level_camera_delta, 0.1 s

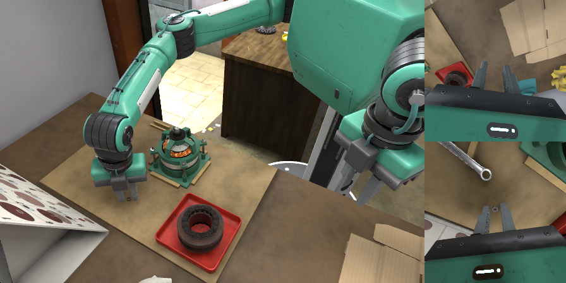R -193 600 429, 0 100 0, 98 0 17, 21. L 239 385 294, 1 100 0, 46 0 -89, 30. Base. Camera 1446, 1 69 72, 100 -2 0

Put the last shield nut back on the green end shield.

R500502500500500500500 L500500500 B500500500
